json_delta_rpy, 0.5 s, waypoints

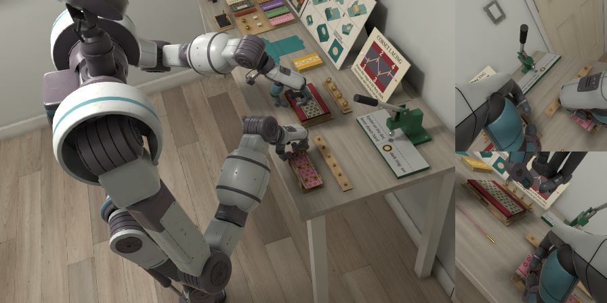R 503 63 30, 2 0 -100, 97 25 2, 2, tips 24 38 133, 28 67 135, 9 55 84. L 543 169 150, 0 -1 -100, -94 34 0, 11, tips 25 -36 134, 26 -80 136, 9 -55 93. Base. Camera 189 -1028 1293, 6 69 -72, 95 -26 -17

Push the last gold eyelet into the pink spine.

{"right": {"position": {"x": -0.5, "y": 0.5, "z": -0.2}, "grip": 0.00, "thumb": {"thumb_x": 1.2, "thumb_y": 3.0, "thumb_z": -1.8}, "index": {"index_x": 0.7, "index_y": -3.0, "index_z": -1.9}, "middle": {"middle_x": 0.0, "middle_y": 0.1, "middle_z": 0.0}}, "left": {"position": {"x": -0.3, "y": -0.1, "z": -0.1}, "rotation": {"roll": -0.2, "pitch": 0.2, "yaw": 0.6}, "grip": 0.10, "thumb": {"thumb_x": -0.9, "thumb_y": 0.6, "thumb_z": 0.1}, "index": {"index_x": 0.0, "index_y": 0.0, "index_z": -0.1}, "middle": {"middle_x": 0.0, "middle_y": 0.0, "middle_z": 0.1}}, "base": {"forward": -0.4, "left": -0.1, "turn_left": 0.0}}
